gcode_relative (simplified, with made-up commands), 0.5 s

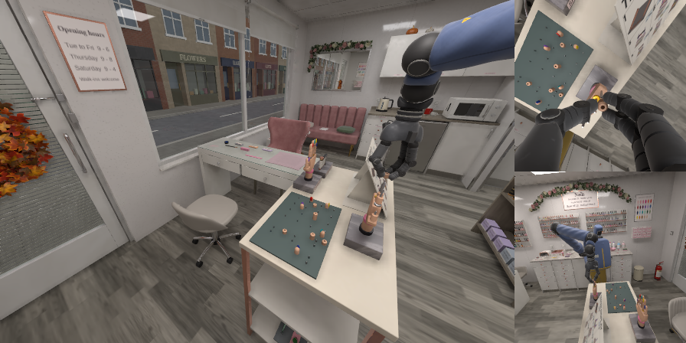R 787 -215 1129, 0 0 -100, 28 -96 0, 6, tips 0 -15 177, 15 14 178, -15 14 178. Camera 142 26 1412, 83 30 -47, 34 -94 0

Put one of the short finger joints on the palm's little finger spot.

G91 G1 X-0.8 Y0.6 Z-14.1 A0.0 B0.0 C0.0 S0.0
